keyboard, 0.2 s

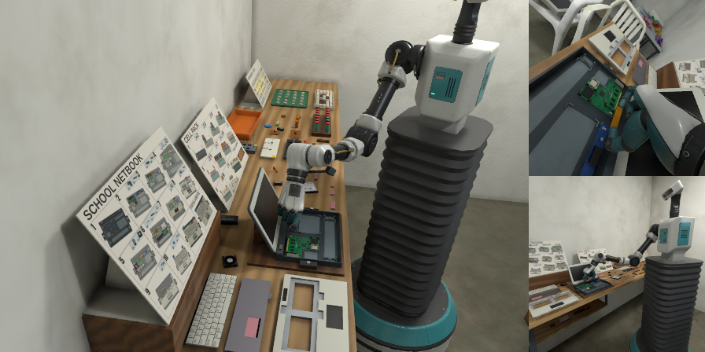R 114 761 1016, -9 100 1, -14 0 -99, 27, tips 17 19 107, 17 76 108, 6 45 63, -10 43 56, -22 42 51. Base. Camera 810, 2 50 87, 100 -3 0

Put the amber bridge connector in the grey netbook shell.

> x15
